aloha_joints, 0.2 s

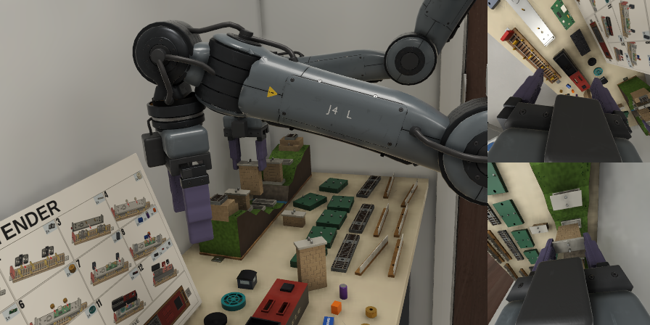R joints 25 1 2 67 -4 -92 -82, 571 -261 155, 0 0 -100, 99 -11 -1, 55. L joints 13 5 -5 101 15 -114 25, 489 261 265, 0 0 -100, 57 -82 0, 94. Torso joints 717. Base. Camera 237 782 516, 30 -90 -31, -95 -29 -9
[0.230, 0.090, -0.083, 1.757, 0.256, -1.990, 0.435, 1.00, 0.433, 0.012, 0.042, 1.164, -0.070, -1.602, -1.434, 0.59, 0.717, 0.000, 0.000, 0.000]

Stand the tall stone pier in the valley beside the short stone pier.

[0.230, 0.090, -0.082, 1.756, 0.256, -1.990, 0.435, 1.00, 0.458, 0.025, 0.049, 1.056, -0.069, -1.516, -1.428, 0.47, 0.717, 0.000, 0.000, 0.000]
